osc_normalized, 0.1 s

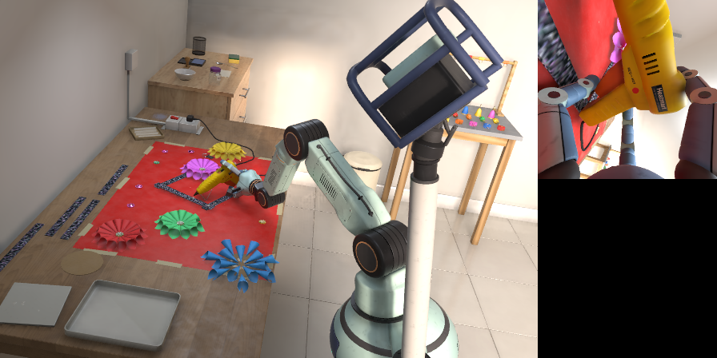R 429 -620 823, 60 -78 -18, -13 -32 94, 81, tips 0 -52 147, 64 37 147, -18 11 146. Base. Camera 218 1137 1722, 4 -89 -45, -99 -11 13

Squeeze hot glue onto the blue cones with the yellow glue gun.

[0.000, 0.000, 0.000, 0.000, 0.000, 0.000, 0.09, 0.000, 0.000, 0.000, 0.000, 0.000, 0.000, -0.006, -0.005, 0.000, 0.000, 0.000, 0.000]
